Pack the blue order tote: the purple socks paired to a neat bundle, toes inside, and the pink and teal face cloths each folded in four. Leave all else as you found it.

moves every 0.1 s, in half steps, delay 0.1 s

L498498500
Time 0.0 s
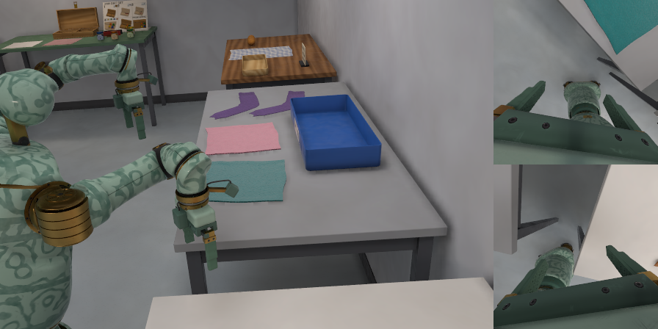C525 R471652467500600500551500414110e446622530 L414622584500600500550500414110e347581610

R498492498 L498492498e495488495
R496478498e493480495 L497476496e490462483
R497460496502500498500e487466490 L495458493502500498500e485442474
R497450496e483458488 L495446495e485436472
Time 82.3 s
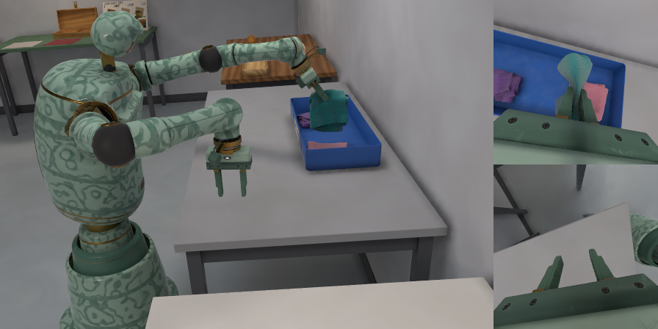C525 R487647524500600500400500509049e433587476 L566625646557582502503500400012e466590672

L506472420500500486500
L505474426500500486500
L502484454
L500494482
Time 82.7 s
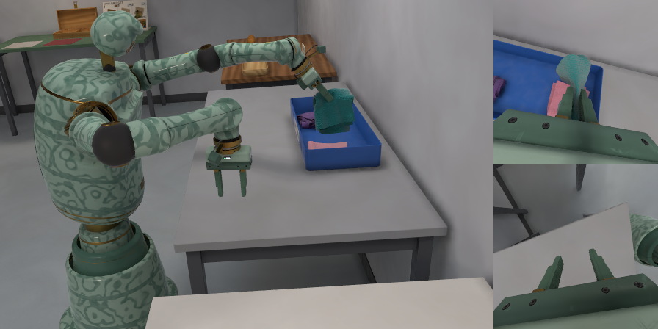C525 R487647524500600500400500509049e433586476 L567620630564576502503500400012e466587661

hold
hold
hold
hold
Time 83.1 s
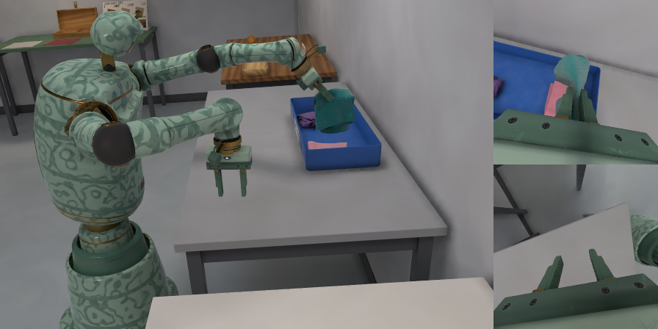C525 R487647524500600500400500509049e433586476 L567620629565576502503500400012e466587659

hold
hold
hold
hold
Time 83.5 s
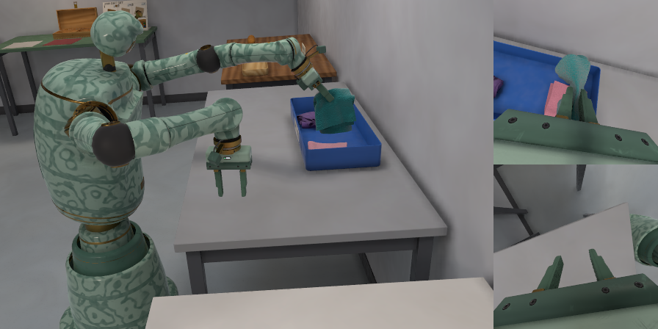C525 R487647524500600500400500509049e433586476 L567620629565576502503500400012e466587659

hold
hold
hold
hold
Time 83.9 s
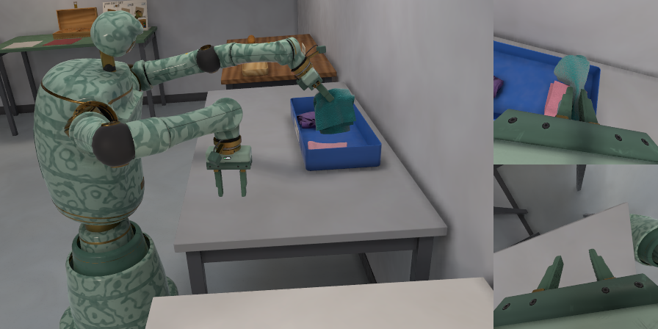C525 R487647524500600500400500509049e433586476 L567620629565576502503500400012e466587660

hold
hold
hold
hold
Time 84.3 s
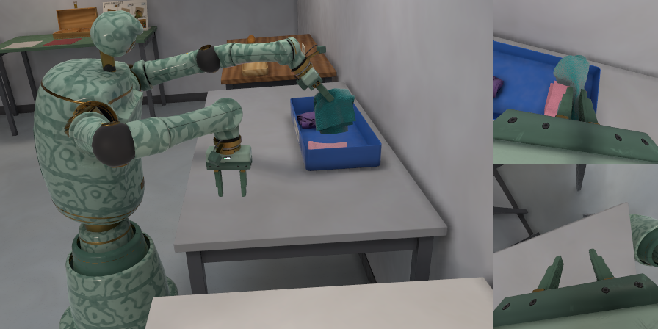C525 R487647524500600500400500509049e433586476 L567620629565576502503500400012e466587660

hold
hold
hold
hold
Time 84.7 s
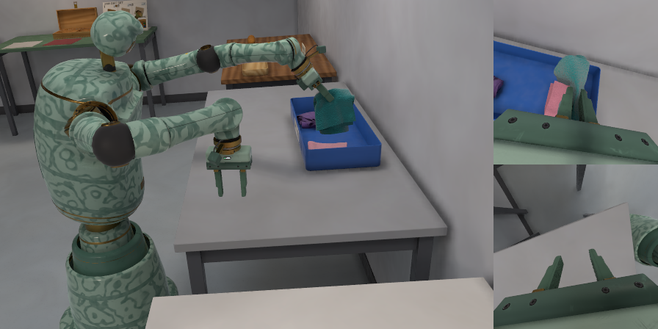C525 R487647524500600500400500509049e433586476 L567620629565576502503500400012e466587660

hold
hold
hold
hold
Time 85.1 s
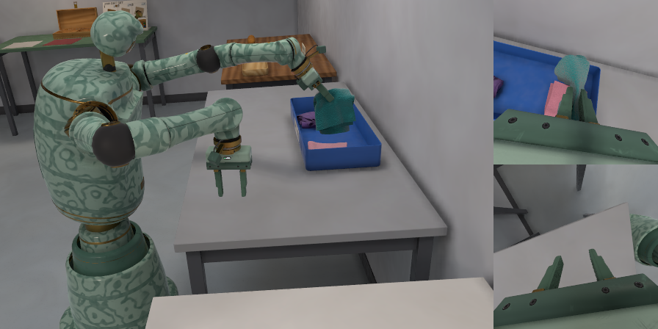C525 R487647524500600500400500509049e433586476 L567620629565576502503500400012e466587660

hold
hold
hold
hold
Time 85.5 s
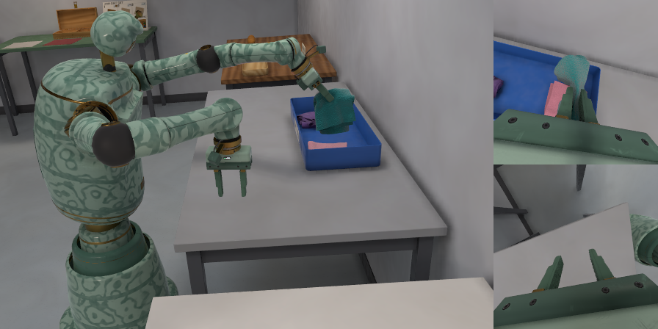C525 R487647524500600500400500509049e433586476 L567620629565576502503500400012e466587660

hold
hold
hold
hold
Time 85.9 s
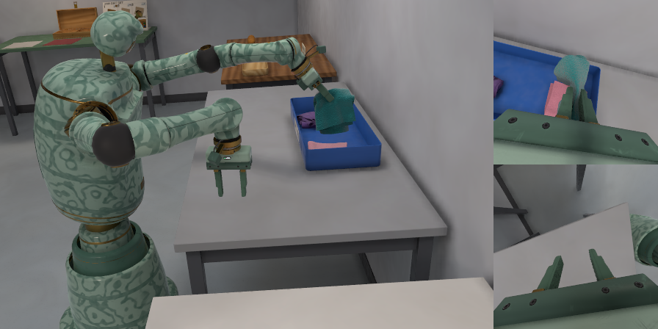C525 R487647524500600500400500509049e433586476 L567620629565576502503500400012e466587659

hold
hold
L497528506500500504500
L497560512499500508500
L497570526499500510500
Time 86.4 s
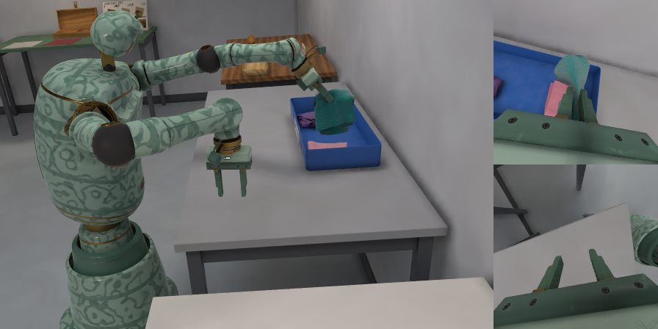C525 R487647524500600500400500509049e433586476 L567622629564577502503500400012e466588660

L495562540501500510500
L494554552501500508500
L495550560499500508500
L496544564499500508500
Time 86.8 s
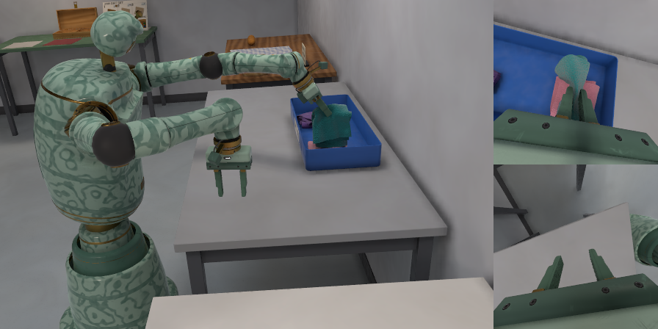C525 R487647524500600500400500509049e433586476 L566636637558581502502500400012e467595665

L494544564499500508500
L494542564499500506500e497514538
L494544566501500504500
L494542566501498504500
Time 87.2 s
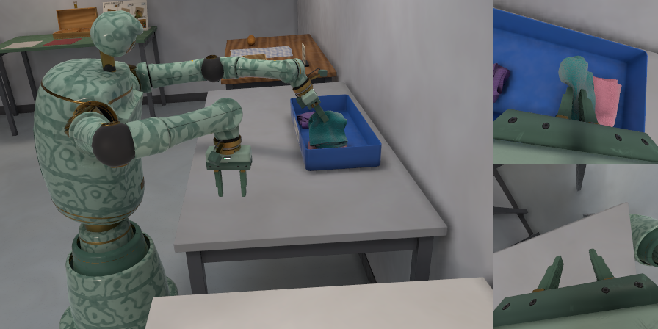C525 R487647524500600500400500509049e433587476 L565647651554584501502500400012e467599674

L492542564
L494540562
L494538562
L494534562500500502500
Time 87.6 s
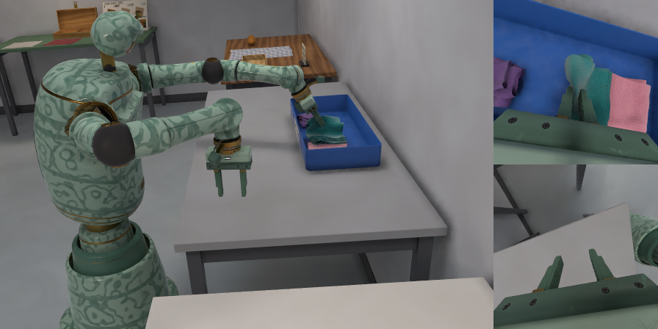C525 R487647524500600500400500509049e433587476 L565656665552585502503500400012e465604682

L495530560
L495528558
L495526556
L496522550
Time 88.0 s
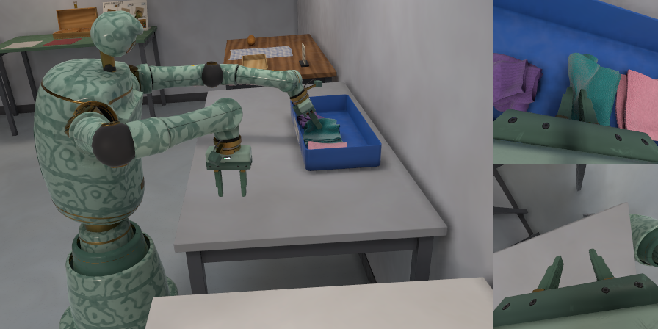C525 R487647524500600500400500509049e433587476 L564663678551586501503500400012e464608687

L495518544
L497510526
hold
hold
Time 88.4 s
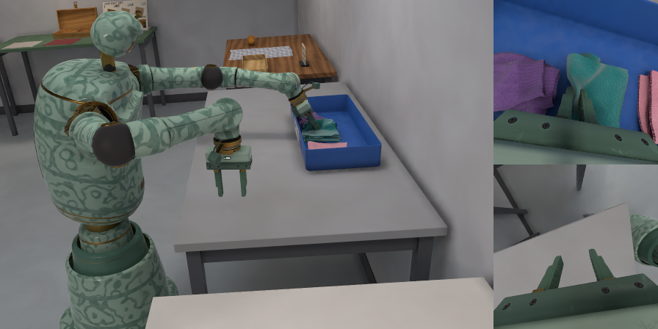C525 R487647524500600500400500509049e433587476 L563667687551586501503500400012e463611690

hold
L488468499500500500540
L478434499500500500540e481452554
L472418501500500500540
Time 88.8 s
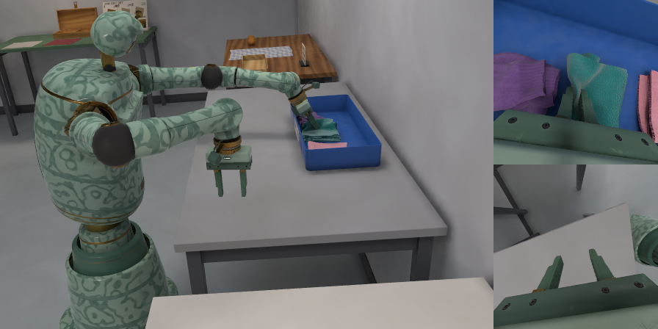C525 R487647524500600500400500509049e433587476 L562665687551586501503500400018e462609692

L470418496500500500522
L469418488500498502500
L465422473497496506500
L457432444497492512500
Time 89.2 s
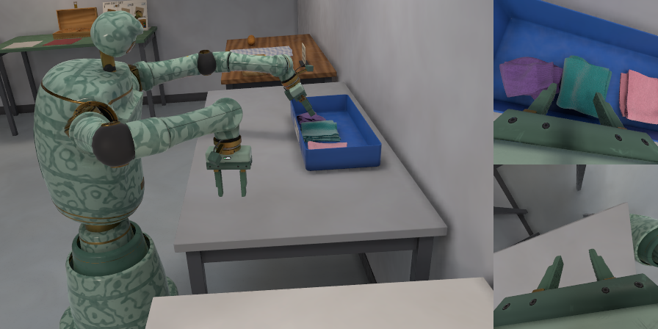C525 R487647524500600500400500509049e433587476 L556648686551586502503500400070e457598702

L448444417496486516500e504448482
L444456396496482520500e510450465
L443466390495482522500e516454452
L443472388495482522500
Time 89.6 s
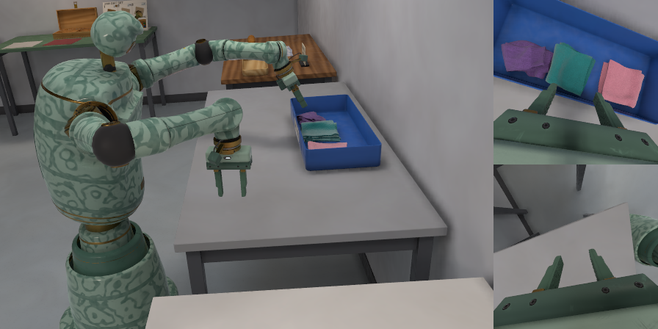C525 R487647524500600500400500509049e433587476 L546636670542591504513498401070e457588700

L443474390496482520500
L445480394498482518500
L444490400500484518500
L445506408498488514500
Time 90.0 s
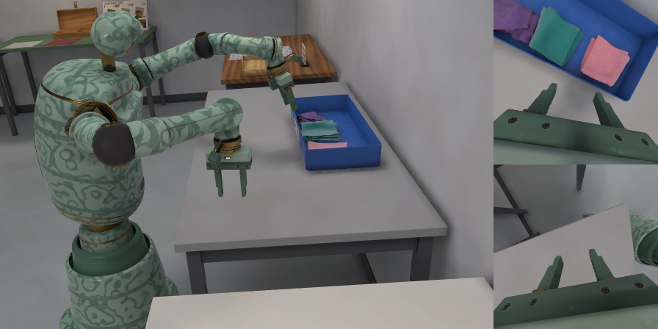C525 R487647524500600500400500509049e433587476 L534631647529596506527498404070e460580688

L448516419499492510500
L466514451
L486504484500498502500
L498500500
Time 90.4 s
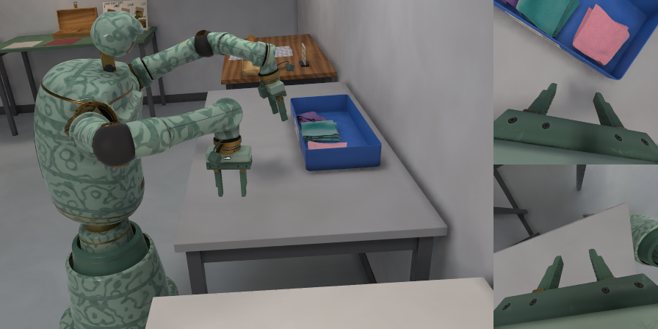C525 R487647524500600500400500509049e433587476 L524633631521597508533500406070e462578679

hold
hold
hold
hold
